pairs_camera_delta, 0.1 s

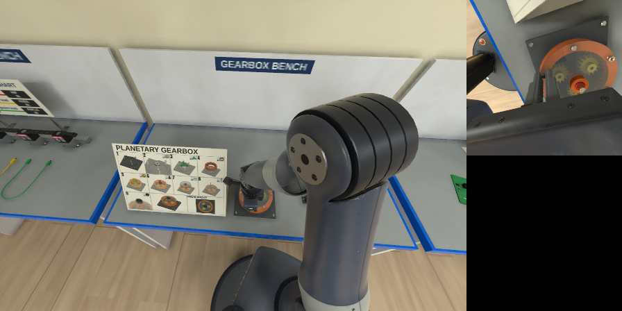R 59 192 700, 0 60 80, 5 -80 60, 8. Base. Camera 751, 0 -61 -80

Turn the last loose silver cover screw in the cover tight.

position x=-1 y=+1 z=+0 rotation rx=+0.0 ry=+3.9 rz=+5.8 grip=+15 | base forward=+0 left=+0 turn_left=+0.0
